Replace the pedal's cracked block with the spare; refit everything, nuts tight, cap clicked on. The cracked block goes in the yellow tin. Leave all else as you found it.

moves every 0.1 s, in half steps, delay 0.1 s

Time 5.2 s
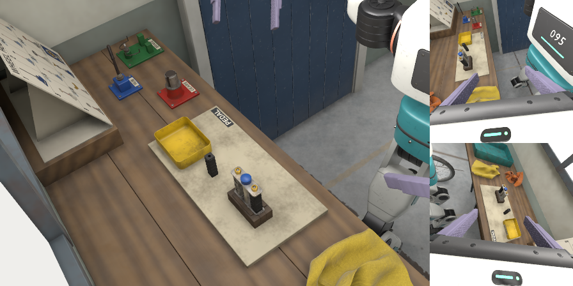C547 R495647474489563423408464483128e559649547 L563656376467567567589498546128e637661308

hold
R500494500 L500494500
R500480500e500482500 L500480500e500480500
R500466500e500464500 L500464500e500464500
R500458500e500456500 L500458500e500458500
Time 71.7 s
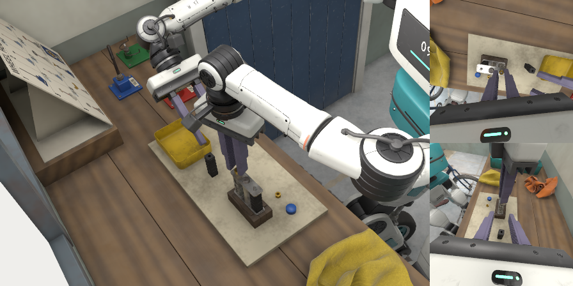C547 R472680422543562434417500445040e508633503 L484686404500600500427500568017e541632356

L500500500500608500500
L500500500500608500500
L500500500500606500500
L500500500500606500500
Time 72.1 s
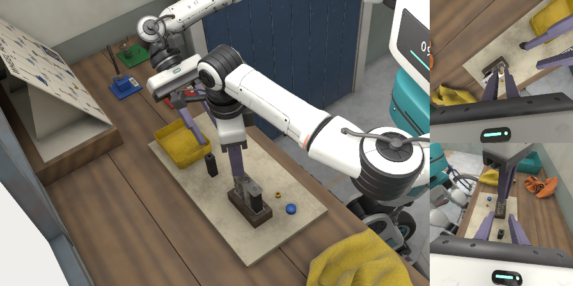C547 R472680422543562434417500445040e508633503 L484686404500600500499500600017e541632357

L500500500500608500500
L500500500500608500500
L500500500500606500500
L500500500500606500500
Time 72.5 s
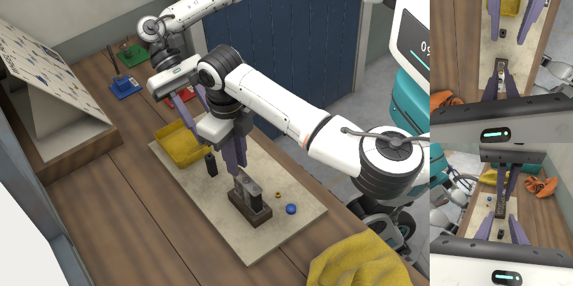C547 R472680422543562434417500445040e508633503 L484686404500600500571500570017e541632357

L500500500500608500500
L499500498500608500500
L499500498500608500500
L500500500500606500500
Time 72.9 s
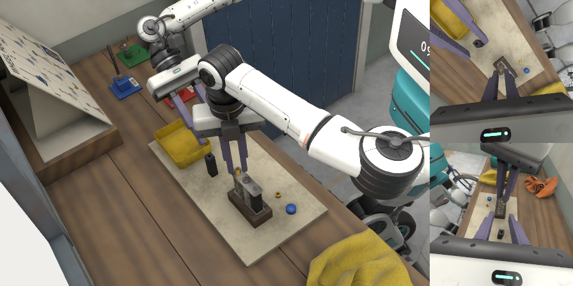C547 R472680422543562434417500445040e508633503 L484686404500600500600500497017e541632357

L500500500500606500500
L500500500500608500500
L500500500500608500500
L500500500500608500500
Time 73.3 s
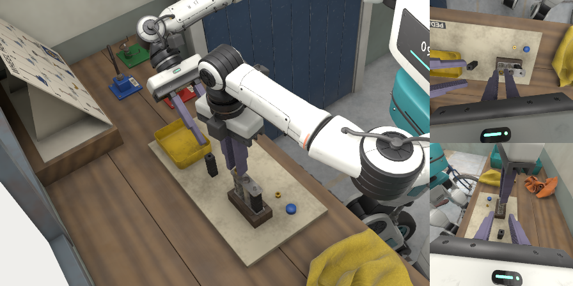C547 R472680422543562434417500445040e508633503 L484686404500600500567500426017e541632356

L500500500499606498500
L500500500499606498500
L499500503500608500500
L498504501500584500500
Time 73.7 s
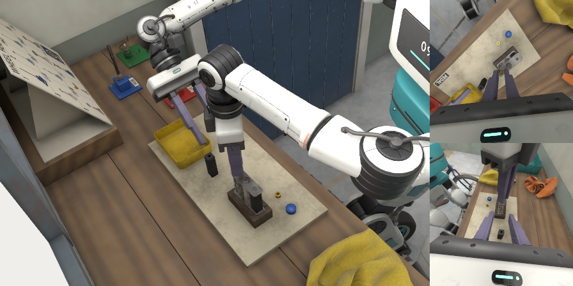C547 R472680422543562434417500445040e508633503 L484686404500600499493499400017e541631357

L500510500500540500500
L500512500500510500500
L500508500
hold
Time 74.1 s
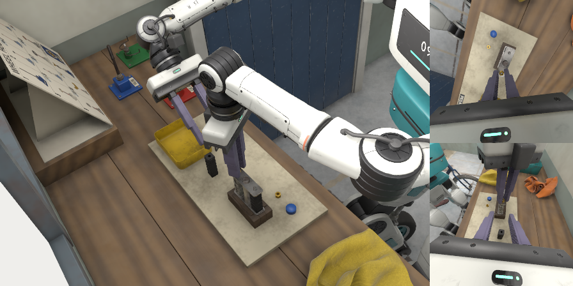C547 R472680422543562434417500445040e508633503 L484688404500600500456500410017e541632356

hold
hold
L500500500500500500483
hold
hold
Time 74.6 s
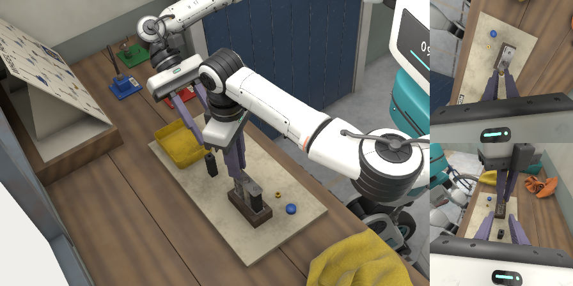C547 R472680422543562434417500445040e508633503 L484688404500600500457500410015e541632356

hold
L500500500500476500500
L500500500500434500500
L500500500500404500500e502504499
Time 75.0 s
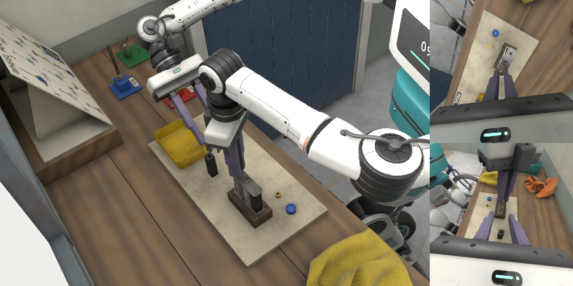C547 R472680422543562434417500445040e508633503 L484688404500600500469500405013e541632356

L500498500500394500500
L500498500500392500500
L500498500500392500500
L500498500500394500500
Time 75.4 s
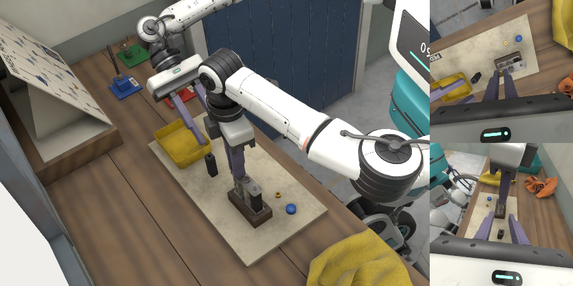C547 R472680422543562434417500445040e508634503 L484688404500600500546500411013e541633357

L500498500500394500500
L500498500500392500500
L500498500500392500500
L500498500500392500500e500506500
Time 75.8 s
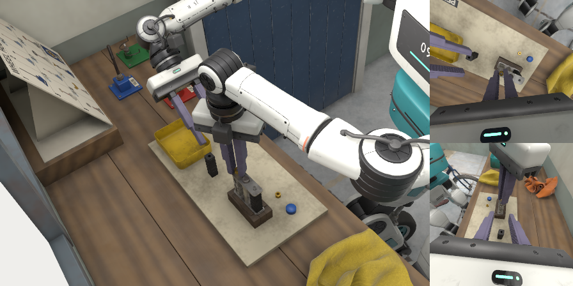C547 R472680422543562434417500445040e508633503 L484688404500600500596500472013e541633357

L500498500500392500500
L501498502500394500500
L501498502500394500500
L500498500500392500500
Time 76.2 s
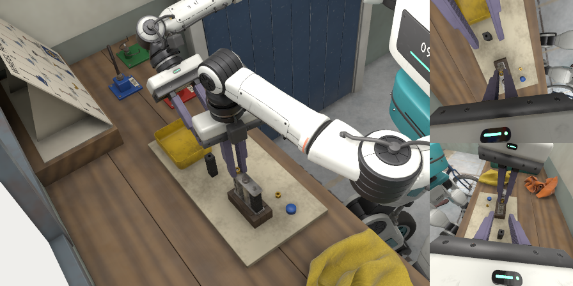C547 R472680422543562434417500445040e508633503 L484688404500600500587500549013e541633357

L500498500500392500500
L500498500500394500500
L500498500500394500500
L500498500500392500500
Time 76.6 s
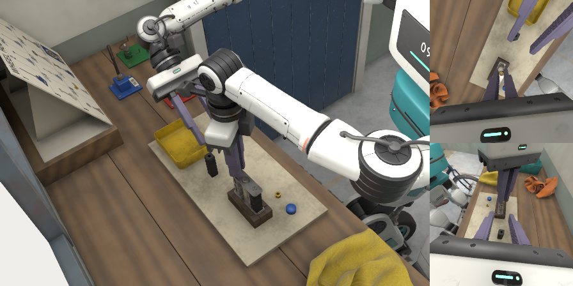C547 R472680422543562434417500445040e508633503 L484688404500600500525500597013e541633357

L500498500500392500500
L500498500498392501500
L500498500498392501500
L500498500500394500500
